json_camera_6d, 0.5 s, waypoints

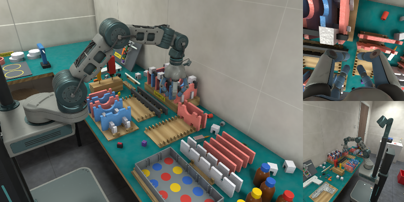R 109 -38 1109, -2 85 53, -4 53 -85, 37, tips 0 -28 157, 28 0 157, 0 28 157, -29 0 158. Base. Camera 699, 1 -85 -53
{"arm": {"position": [0.109, -0.038, 1.109], "rotation": [0.999, 0.036, -0.026, -0.041, 0.528, -0.849], "gripper": 0.037, "thumb": [0.000, -0.028, 0.157], "index": [0.028, 0.000, 0.157], "middle": [0.000, 0.028, 0.157], "ring": [-0.029, 0.000, 0.158]}, "base": [0.000, 0.000, 0.000]}

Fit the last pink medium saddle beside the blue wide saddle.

{"arm": {"position": [0.152, -0.012, 1.118], "rotation": [0.980, 0.113, -0.163, -0.199, 0.515, -0.834], "gripper": 0.037, "thumb": [0.000, -0.028, 0.157], "index": [0.028, 0.000, 0.157], "middle": [0.000, 0.028, 0.157], "ring": [-0.029, 0.000, 0.158]}, "base": [0.000, 0.000, 0.001]}
